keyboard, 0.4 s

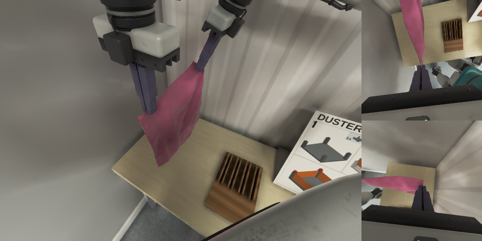R 63 218 454, -31 93 19, 54 0 84, 2. L -70 217 253, -2 100 5, 84 5 -54, 2. Base. Head -22 46. Camera 582, 0 72 69, 100 0 0

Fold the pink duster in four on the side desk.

R> a42 f11 w27 x2 L> a43 f11 w27 i1 j2 x2
